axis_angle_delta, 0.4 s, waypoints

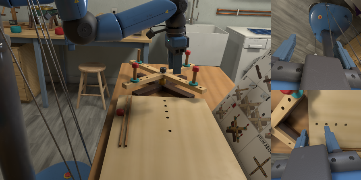R 483 -199 164, 10 0 -100, -23 -97 -3, 42. L 165 205 176, 0 0 -100, 0 -100 0, 94. Base. Camera 33 -872 438, 36 83 -42, 92 -39 3

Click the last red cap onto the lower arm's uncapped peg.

right position: -15.8 -1.6 -5.1; rotation: 0.04 0.36 -0.93 9.0; gripper: 3.8
left position: 0.0 0.0 0.0
base: 0.0 0.0 0.0
